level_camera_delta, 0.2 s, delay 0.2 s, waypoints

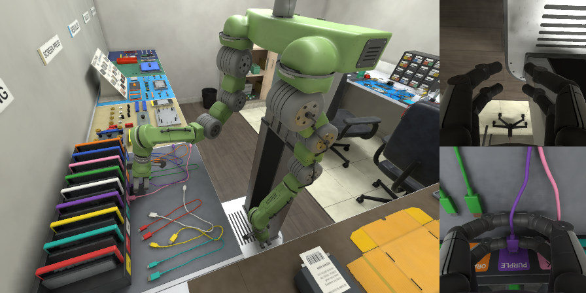R -305 658 531, -24 97 -9, 33 -1 -94, 0, tips 19 -7 129, 18 3 129, -18 13 129, -18 -14 129. L 266 1033 505, 25 96 9, -35 0 94, 30, tips 18 23 147, 18 -23 147, -18 -23 147, -18 23 147. Base. Camera 1495, 3 63 78, 100 -4 0

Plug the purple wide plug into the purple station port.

R495501498500500499500t499514489i500477480m500475482r500525483 L500500500500500501501t500500499i500500500m500500500r500500501 B499500500
